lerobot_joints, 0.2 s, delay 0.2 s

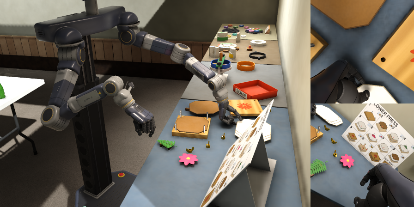R joints 65 48 -69 107 44 -80 10, 499 -249 1003, 0 0 -100, 97 24 0, 17, tips 14 24 124, 15 69 125, 7 43 74, -10 40 66, -21 39 60. L joints 19 69 -91 36 64 -56 -140, 715 254 874, 82 21 -53, 51 14 85, 6, tips 15 -32 124, 16 -62 126, 6 -43 75, -10 -40 66, -21 -39 59. Torso joints 651. Base. Camera 1158 -1104 1658, -52 74 -44, 83 56 -5
{"right_j1.pos": 64.5, "right_j2.pos": 47.9, "right_j3.pos": -69.2, "right_j4.pos": 107.1, "right_j5.pos": 44.1, "right_j6.pos": -80.1, "right_j7.pos": 10.2, "right_grip.pos": 17, "right_thumb_x.pos": 14.5, "right_thumb_y.pos": 24.4, "right_thumb_z.pos": 124.2, "right_index_x.pos": 15.1, "right_index_y.pos": 68.6, "right_index_z.pos": 125.0, "right_middle_x.pos": 6.7, "right_middle_y.pos": 43.3, "right_middle_z.pos": 73.9, "right_ring_x.pos": -10.0, "right_ring_y.pos": 40.0, "right_ring_z.pos": 65.9, "right_little_x.pos": -21.3, "right_little_y.pos": 39.2, "right_little_z.pos": 59.8, "left_j1.pos": 19.4, "left_j2.pos": 69.2, "left_j3.pos": -90.5, "left_j4.pos": 36.3, "left_j5.pos": 64.0, "left_j6.pos": -56.0, "left_j7.pos": -140.5, "left_grip.pos": 6, "left_thumb_x.pos": 15.1, "left_thumb_y.pos": -31.6, "left_thumb_z.pos": 124.2, "left_index_x.pos": 15.7, "left_index_y.pos": -62.2, "left_index_z.pos": 125.7, "left_middle_x.pos": 6.5, "left_middle_y.pos": -43.1, "left_middle_z.pos": 74.6, "left_ring_x.pos": -9.7, "left_ring_y.pos": -40.3, "left_ring_z.pos": 66.1, "left_little_x.pos": -20.9, "left_little_y.pos": -38.6, "left_little_z.pos": 59.3, "t1.pos": 651.3, "forward.pos": 0.0, "left.pos": 0.0, "turn_left.pos": 0.0}

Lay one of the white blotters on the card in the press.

{"right_j1.pos": 64.5, "right_j2.pos": 47.9, "right_j3.pos": -69.2, "right_j4.pos": 107.1, "right_j5.pos": 44.1, "right_j6.pos": -80.1, "right_j7.pos": 10.2, "right_grip.pos": 17, "right_thumb_x.pos": 14.6, "right_thumb_y.pos": 24.2, "right_thumb_z.pos": 124.2, "right_index_x.pos": 15.0, "right_index_y.pos": 68.8, "right_index_z.pos": 124.9, "right_middle_x.pos": 6.6, "right_middle_y.pos": 43.5, "right_middle_z.pos": 73.6, "right_ring_x.pos": -10.0, "right_ring_y.pos": 40.0, "right_ring_z.pos": 65.7, "right_little_x.pos": -20.8, "right_little_y.pos": 38.9, "right_little_z.pos": 59.5, "left_j1.pos": 19.3, "left_j2.pos": 69.3, "left_j3.pos": -90.6, "left_j4.pos": 36.3, "left_j5.pos": 63.5, "left_j6.pos": -55.7, "left_j7.pos": -139.9, "left_grip.pos": 0, "left_thumb_x.pos": 15.1, "left_thumb_y.pos": -35.6, "left_thumb_z.pos": 124.2, "left_index_x.pos": 15.7, "left_index_y.pos": -56.7, "left_index_z.pos": 125.7, "left_middle_x.pos": 6.5, "left_middle_y.pos": -43.2, "left_middle_z.pos": 74.7, "left_ring_x.pos": -9.7, "left_ring_y.pos": -40.4, "left_ring_z.pos": 66.1, "left_little_x.pos": -20.5, "left_little_y.pos": -38.6, "left_little_z.pos": 58.8, "t1.pos": 651.3, "forward.pos": 0.0, "left.pos": 0.0, "turn_left.pos": 0.0}
